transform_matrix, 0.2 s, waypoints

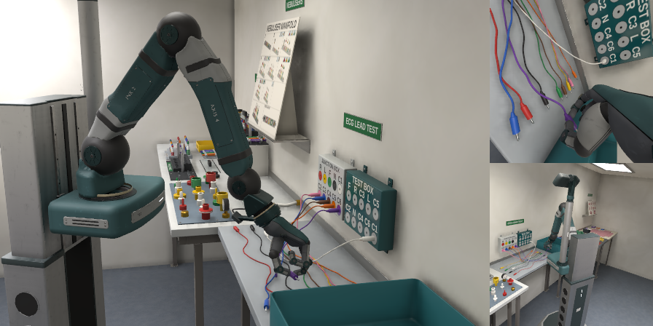R 532 -62 82, 13 -45 -89, 87 49 -12, 0, tips 18 35 106, 20 56 108, 7 43 66. Base. Camera 652 -1091 575, -21 95 -22, 98 22 0
matrix: -0.481 0.867 0.131 0.532 0.752 0.485 -0.447 -0.062 -0.451 -0.117 -0.885 0.082; gripper: 0.000; thumb: 0.018 0.035 0.106; index: 0.020 0.056 0.108; middle: 0.007 0.043 0.066
base: 0.000 0.000 0.000

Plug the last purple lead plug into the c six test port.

matrix: -0.602 0.786 0.138 0.531 0.645 0.581 -0.496 -0.058 -0.470 -0.210 -0.857 0.120; thumb: 0.019 0.048 0.099; index: 0.021 0.044 0.100; middle: 0.007 0.044 0.064
